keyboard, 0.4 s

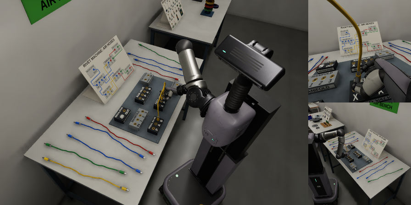R 88 1019 918, -67 55 -50, -60 1 80, 2, tips 15 28 91, 15 49 92, 6 38 52, -9 37 47. Base. Camera 1118, 3 76 65, 100 -4 0

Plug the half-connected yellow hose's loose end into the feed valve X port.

> a13 f17 s10 i5 l5 x2
